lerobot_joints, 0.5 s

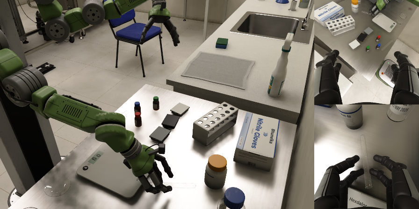R joints -1 65 -26 49 32 -65 83, 806 -134 24, 53 21 -82, 37 -93 0, 32, tips 18 -24 147, 18 24 147, -18 14 144, -18 -14 144. L joints 39 7 90 17 111 -152 85, 537 346 255, 32 -59 -74, -80 -59 13, 126, tips 18 74 147, 18 -74 147, -18 -74 147, -18 74 147. Torso joints 773. Camera 1051 -605 695, -40 71 -58, 88 48 -2
{"right_j1.pos": -1.0, "right_j2.pos": 65.1, "right_j3.pos": -26.3, "right_j4.pos": 49.2, "right_j5.pos": 31.8, "right_j6.pos": -65.2, "right_j7.pos": 82.5, "right_grip.pos": 26, "right_thumb_x.pos": 18.4, "right_thumb_y.pos": -24.2, "right_thumb_z.pos": 147.0, "right_index_x.pos": 18.4, "right_index_y.pos": 24.2, "right_index_z.pos": 146.8, "right_middle_x.pos": -18.4, "right_middle_y.pos": 13.5, "right_middle_z.pos": 143.9, "right_ring_x.pos": -18.4, "right_ring_y.pos": -13.6, "right_ring_z.pos": 144.2, "left_j1.pos": 38.6, "left_j2.pos": 7.3, "left_j3.pos": 89.9, "left_j4.pos": 17.2, "left_j5.pos": 110.7, "left_j6.pos": -152.5, "left_j7.pos": 85.2, "left_grip.pos": 100, "left_thumb_x.pos": 18.4, "left_thumb_y.pos": 74.0, "left_thumb_z.pos": 146.6, "left_index_x.pos": 18.4, "left_index_y.pos": -74.1, "left_index_z.pos": 146.5, "left_middle_x.pos": -18.4, "left_middle_y.pos": -74.1, "left_middle_z.pos": 146.5, "left_ring_x.pos": -18.4, "left_ring_y.pos": 74.1, "left_ring_z.pos": 146.5, "t1.pos": 773.2}

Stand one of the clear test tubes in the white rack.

{"right_j1.pos": -1.0, "right_j2.pos": 63.8, "right_j3.pos": -26.3, "right_j4.pos": 55.7, "right_j5.pos": 32.7, "right_j6.pos": -71.1, "right_j7.pos": 86.0, "right_grip.pos": 25, "right_thumb_x.pos": 18.4, "right_thumb_y.pos": -24.3, "right_thumb_z.pos": 147.0, "right_index_x.pos": 18.4, "right_index_y.pos": 24.6, "right_index_z.pos": 146.7, "right_middle_x.pos": -19.4, "right_middle_y.pos": 3.5, "right_middle_z.pos": 139.9, "right_ring_x.pos": -18.4, "right_ring_y.pos": -3.1, "right_ring_z.pos": 139.6, "left_j1.pos": 38.6, "left_j2.pos": 7.4, "left_j3.pos": 90.2, "left_j4.pos": 17.0, "left_j5.pos": 110.9, "left_j6.pos": -152.6, "left_j7.pos": 85.3, "left_grip.pos": 100, "left_thumb_x.pos": 18.4, "left_thumb_y.pos": 74.0, "left_thumb_z.pos": 146.6, "left_index_x.pos": 18.4, "left_index_y.pos": -74.1, "left_index_z.pos": 146.5, "left_middle_x.pos": -18.4, "left_middle_y.pos": -74.1, "left_middle_z.pos": 146.5, "left_ring_x.pos": -18.4, "left_ring_y.pos": 74.1, "left_ring_z.pos": 146.5, "t1.pos": 771.8}
